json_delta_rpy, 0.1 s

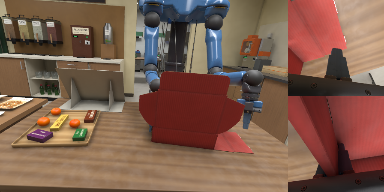R 598 -144 26, 34 -1 -94, 3 100 0, 13. L 604 285 98, 24 -1 -97, 49 86 11, 0. Base. Camera 1261 -148 424, -95 -7 -32, -10 99 6

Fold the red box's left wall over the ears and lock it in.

{"right": {"grip": 0.08}, "left": {"position": {"x": 1.5, "y": 10.6, "z": -16.8}, "rotation": {"roll": -2.9, "pitch": -1.7, "yaw": 8.0}}}
